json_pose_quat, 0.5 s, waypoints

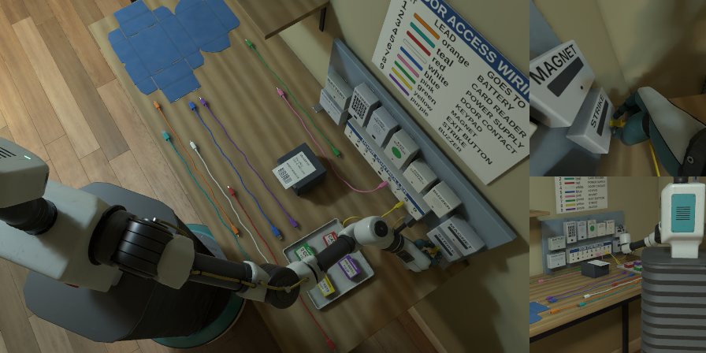R 316 -833 60, 56 -61 -56, -75 -66 -2, 5, tips 9 33 124, 16 61 126, 6 45 63, -10 43 55, -22 42 51. Base. Camera -32 -498 1216, 32 16 -93, 34 -94 -5
{"arm": {"position": [0.316, -0.833, 0.060], "rotation": [0.184, 0.804, -0.368, 0.430], "gripper": 0.005, "thumb": [0.009, 0.033, 0.124], "index": [0.016, 0.061, 0.126], "middle": [0.006, 0.045, 0.063], "ring": [-0.010, 0.043, 0.055], "little": [-0.022, 0.042, 0.051]}, "base": [0.000, 0.000, 0.000]}

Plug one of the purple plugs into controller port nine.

{"arm": {"position": [0.310, -0.828, 0.067], "rotation": [0.191, 0.807, -0.373, 0.417], "gripper": 0.008, "thumb": [0.014, 0.030, 0.124], "index": [0.015, 0.064, 0.126], "middle": [0.006, 0.043, 0.072], "ring": [-0.010, 0.040, 0.065], "little": [-0.021, 0.040, 0.056]}, "base": [0.000, 0.000, 0.001]}
